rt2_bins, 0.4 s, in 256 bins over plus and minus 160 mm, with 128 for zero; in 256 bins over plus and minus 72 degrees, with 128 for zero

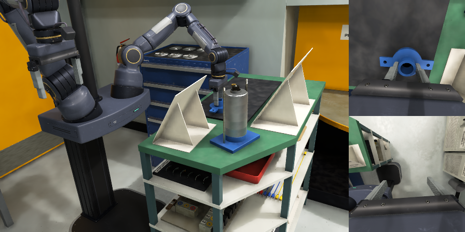R 343 -401 1217, 0 0 -100, 0 -100 0, 110. L 449 359 906, 0 0 -100, 0 -100 0, 46. Base. Camera 1024 -864 1453, -52 75 -42, 84 54 -7

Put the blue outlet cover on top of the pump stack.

0 128 128 128 128 128 128 0 129 128 149 129 128 129 172 128 128 128
